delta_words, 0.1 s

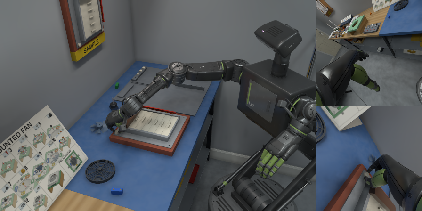R -230 894 1111, 4 95 30, -98 -3 22, 6, tips 16 32 124, 16 61 126, 7 45 62, -10 43 55, -22 42 51. L 365 744 721, 0 100 0, 89 0 46, 96, tips 15 12 123, 21 -106 124, 4 -106 125, -13 -107 122, -28 -104 102. Base. Camera 1744, -2 56 83, 100 3 0

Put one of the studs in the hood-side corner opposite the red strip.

R up 3 away 1 tipaway 0 open 5t500496500i500504500m500500500r500499501l501500500 L right 0 B500500500
